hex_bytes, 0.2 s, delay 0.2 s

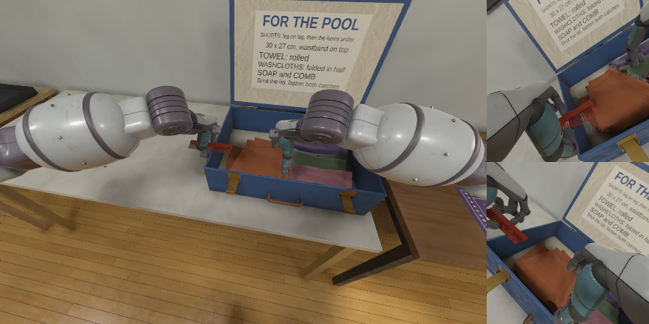R 122 427 405, -4 100 -1, -7 1 100, 93, tips 21 2 153, 30 115 155, 6 115 155. L -116 436 452, 1 100 3, -16 3 -99, 17, tips 24 -32 133, 26 -83 135, 9 -56 81. Base. Head 0 49. Camera 632, 0 75 66, 100 0 0

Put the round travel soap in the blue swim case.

80080080080080080037C800800800800800800800800800800800800800800800E4680080080080080080080080080080A63D82E800800
